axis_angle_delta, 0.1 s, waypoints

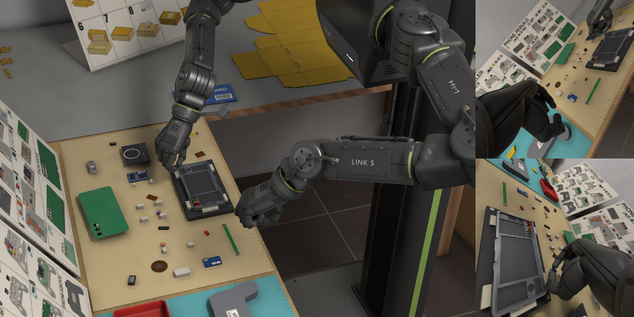R 483 -47 39, 9 -3 -100, 72 70 5, 2, tips 15 28 91, 16 48 92, 6 37 58, -9 35 52, -18 34 47. L 398 274 125, 0 0 -100, -92 39 0, 4, tips 14 -27 91, 15 -51 92, 5 -36 62, -8 -34 55, -18 -33 50. Base. Camera 749 1248 1084, -24 -75 -61, -95 31 0

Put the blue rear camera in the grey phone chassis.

right position: -0.5 3.0 -0.1; rotation: 0.03 -0.16 -0.99 16.8; gripper: 0.0; thumb: 0.1 0.4 -0.1; index: 0.0 -0.3 -0.2; middle: 0.0 0.0 0.1; ring: 0.0 -0.1 0.1; little: 0.0 0.0 0.0
left position: 0.0 -0.1 0.0; gripper: 0.3; thumb: 0.0 0.0 0.0; index: 0.0 0.1 0.0; middle: 0.0 0.0 0.0; ring: 0.0 0.0 -0.1; little: 0.0 0.0 0.0
base: 0.0 0.0 0.0
